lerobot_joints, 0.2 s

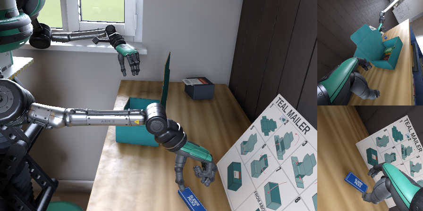R joints 39 29 -23 59 38 -51 -25, 634 -344 915, 9 -23 -97, 92 39 0, 54, tips 15 12 124, 24 81 125, 6 81 125, -10 40 66, -21 39 60. L joints -12 42 14 106 90 -62 -59, 418 305 985, 23 -26 -94, -60 73 -34, 71, tips 15 -4 125, 24 -89 125, 6 -89 125, -10 -40 66, -21 -40 59. Torso joints 394. Base. Camera 505 -940 1419, 4 90 -43, 100 -2 5
{"right_j1.pos": 39.0, "right_j2.pos": 29.2, "right_j3.pos": -23.5, "right_j4.pos": 59.2, "right_j5.pos": 38.3, "right_j6.pos": -51.1, "right_j7.pos": -25.3, "right_grip.pos": 56, "right_thumb_x.pos": 15.1, "right_thumb_y.pos": 12.4, "right_thumb_z.pos": 124.5, "right_index_x.pos": 23.9, "right_index_y.pos": 81.1, "right_index_z.pos": 125.3, "right_middle_x.pos": 6.5, "right_middle_y.pos": 81.3, "right_middle_z.pos": 125.4, "right_ring_x.pos": -9.8, "right_ring_y.pos": 40.1, "right_ring_z.pos": 66.4, "right_little_x.pos": -21.5, "right_little_y.pos": 39.1, "right_little_z.pos": 60.1, "left_j1.pos": -12.1, "left_j2.pos": 42.2, "left_j3.pos": 14.2, "left_j4.pos": 105.9, "left_j5.pos": 90.1, "left_j6.pos": -62.4, "left_j7.pos": -58.8, "left_grip.pos": 74, "left_thumb_x.pos": 15.2, "left_thumb_y.pos": -3.7, "left_thumb_z.pos": 124.7, "left_index_x.pos": 23.8, "left_index_y.pos": -89.4, "left_index_z.pos": 125.4, "left_middle_x.pos": 5.9, "left_middle_y.pos": -89.4, "left_middle_z.pos": 125.1, "left_ring_x.pos": -10.1, "left_ring_y.pos": -40.4, "left_ring_z.pos": 65.9, "left_little_x.pos": -21.3, "left_little_y.pos": -39.6, "left_little_z.pos": 59.4, "t1.pos": 393.6, "forward.pos": 0.0, "left.pos": 0.0, "turn_left.pos": 0.0}

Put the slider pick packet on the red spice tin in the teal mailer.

{"right_j1.pos": 39.4, "right_j2.pos": 26.4, "right_j3.pos": -24.2, "right_j4.pos": 52.2, "right_j5.pos": 38.6, "right_j6.pos": -45.7, "right_j7.pos": -28.3, "right_grip.pos": 56, "right_thumb_x.pos": 15.1, "right_thumb_y.pos": 12.6, "right_thumb_z.pos": 124.5, "right_index_x.pos": 23.9, "right_index_y.pos": 81.3, "right_index_z.pos": 125.3, "right_middle_x.pos": 6.5, "right_middle_y.pos": 81.5, "right_middle_z.pos": 125.4, "right_ring_x.pos": -10.7, "right_ring_y.pos": 40.2, "right_ring_z.pos": 65.8, "right_little_x.pos": -21.3, "right_little_y.pos": 39.1, "right_little_z.pos": 60.2, "left_j1.pos": -12.1, "left_j2.pos": 42.1, "left_j3.pos": 14.2, "left_j4.pos": 105.8, "left_j5.pos": 90.1, "left_j6.pos": -62.5, "left_j7.pos": -58.8, "left_grip.pos": 74, "left_thumb_x.pos": 15.2, "left_thumb_y.pos": -3.7, "left_thumb_z.pos": 124.7, "left_index_x.pos": 23.8, "left_index_y.pos": -89.9, "left_index_z.pos": 125.3, "left_middle_x.pos": 5.9, "left_middle_y.pos": -89.5, "left_middle_z.pos": 125.2, "left_ring_x.pos": -10.2, "left_ring_y.pos": -40.4, "left_ring_z.pos": 65.7, "left_little_x.pos": -21.0, "left_little_y.pos": -39.6, "left_little_z.pos": 59.5, "t1.pos": 393.6, "forward.pos": 0.0, "left.pos": 0.0, "turn_left.pos": 0.0}
